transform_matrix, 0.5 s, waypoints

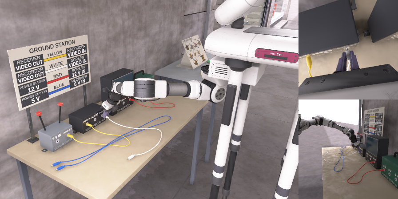R 835 106 59, 47 -1 -88, -1 -100 1, 12. Base. Camera -101 1159 785, 47 -78 -41, -85 -52 2
matrix: 0.883 -0.013 0.469 0.835 -0.009 -1.000 -0.010 0.106 0.469 0.005 -0.883 0.059; gripper: 0.012
base: 0.000 0.000 0.000

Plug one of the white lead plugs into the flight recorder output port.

matrix: 0.881 -0.012 0.474 0.853 -0.009 -1.000 -0.010 0.106 0.474 0.005 -0.881 0.059; gripper: 0.000
